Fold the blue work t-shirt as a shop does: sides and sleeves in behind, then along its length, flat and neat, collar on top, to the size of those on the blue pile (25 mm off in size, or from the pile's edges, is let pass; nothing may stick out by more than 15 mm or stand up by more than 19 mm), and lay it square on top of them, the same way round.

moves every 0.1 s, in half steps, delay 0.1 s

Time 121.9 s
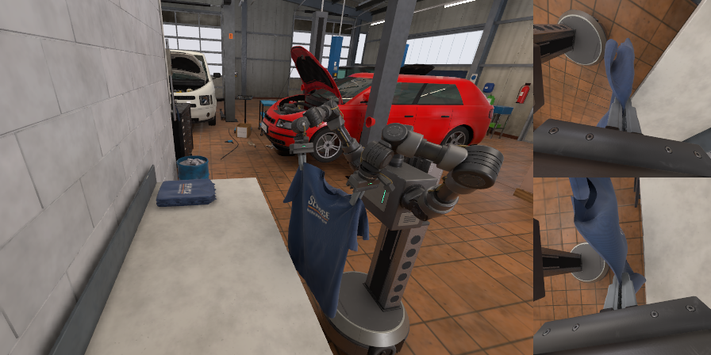C523 R549612541512594468406500465003e589550615 L586612461489597524410500457003e654557423

R502514517502524499500 L492512511
R502516517502524499500 L492516511503502501500
R500518518500524500500 L492518511501504502500
R501518520501524502500 L492520511
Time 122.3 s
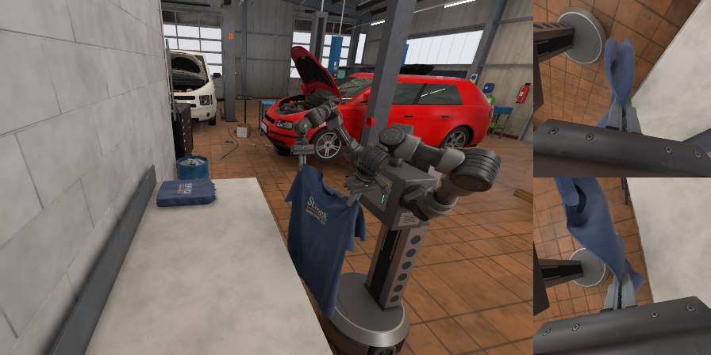C523 R549616545506594467401500483003e588551622 L584616463489596525409500459003e651559421

R503520519501524502500 L492520511500502500500
R502520517502524499500 L490522512503502501500
R500524518502524499500 L490522512503504501500
R498526519502524499500 L489526510
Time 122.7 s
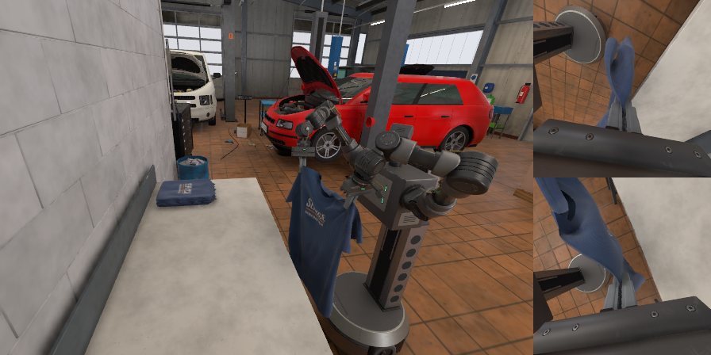C523 R549620549500595468400500500003e587553627 L582620466489596527408500461003e648561420

R498526519500524500500 L489526510501502502500
R500526518500524500500 L490526512501502502500
R501528520500524500500 L489528510501502502500
R501528520502524499500 L489530510502504499500
